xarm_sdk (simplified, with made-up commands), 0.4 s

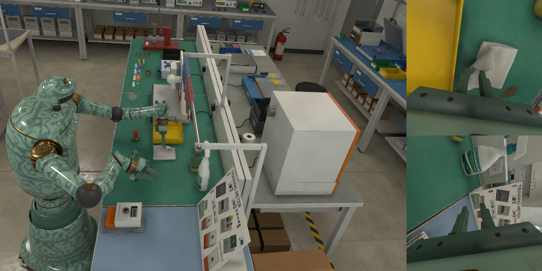R 567 -198 969, 87 0 -50, 50 -2 87, 27. L 613 245 836, 4 -33 -94, -3 -94 33, 22. Base. Camera 538 -1417 2107, 15 80 -58, 99 -12 9
right.set_servo_cartesian([567.5, -197.9, 969.5, 119.8, -0.8, 89.7])
right.set_gripper_position(208)
left.set_servo_cartesian([613.1, 245.5, 836.3, 160.5, -2.9, -0.5])
left.set_gripper_position(170)
base.move(0.0, 0.0, 0.0)

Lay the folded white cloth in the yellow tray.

left.set_servo_cartesian([613.1, 253.2, 853.8, 162.7, -2.8, -0.6])
left.set_gripper_position(218)
base.move(-0.1, -0.1, 0.0)
